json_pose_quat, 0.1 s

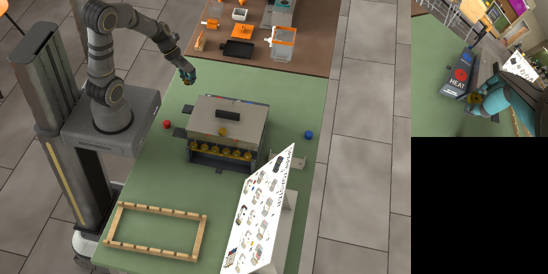R 270 235 191, -1 0 -100, 93 -36 -1, 13, tips 13 20 104, 13 56 105, 5 37 53. Base. Camera 730 -1027 1458, -19 61 -77, 96 27 -3
{"arm": {"position": [0.270, 0.235, 0.191], "rotation": [0.004, -0.823, -0.568, 0.004], "gripper": 0.013, "thumb": [0.013, 0.020, 0.104], "index": [0.013, 0.056, 0.105], "middle": [0.005, 0.037, 0.053]}, "base": [0.000, 0.000, 0.000]}

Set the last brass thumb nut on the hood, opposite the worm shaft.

{"arm": {"position": [0.357, 0.218, 0.193], "rotation": [0.001, -0.770, -0.637, 0.000], "gripper": 0.000, "thumb": [0.014, 0.033, 0.102], "index": [0.014, 0.045, 0.102]}}
